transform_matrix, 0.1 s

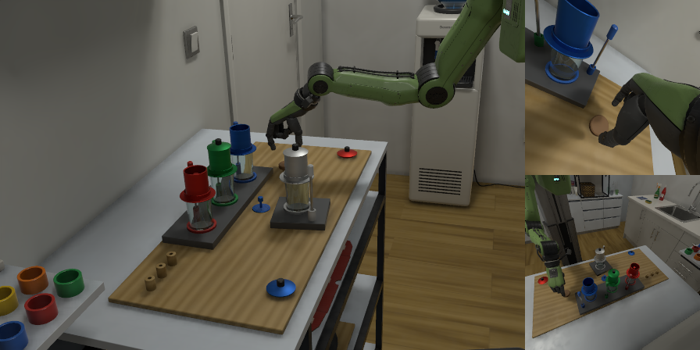R 581 -321 73, -1 0 -100, 88 -47 -1, 37, tips 15 11 125, 15 83 125, 6 43 74, -10 40 66. Base. Camera 602 1210 709, 3 -91 -42, -100 0 -6
matrix: 0.466 0.885 -0.008 0.581 0.885 -0.466 0.001 -0.321 -0.003 -0.008 -1.000 0.073; gripper: 0.037; thumb: 0.015 0.011 0.125; index: 0.015 0.083 0.125; middle: 0.006 0.043 0.074; ring: -0.010 0.040 0.066
base: 0.000 0.000 0.000

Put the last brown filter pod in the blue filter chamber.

matrix: 0.459 0.889 -0.003 0.579 0.889 -0.459 -0.004 -0.322 -0.005 -0.001 -1.000 0.061; thumb: 0.015 0.011 0.124; ring: -0.010 0.040 0.065
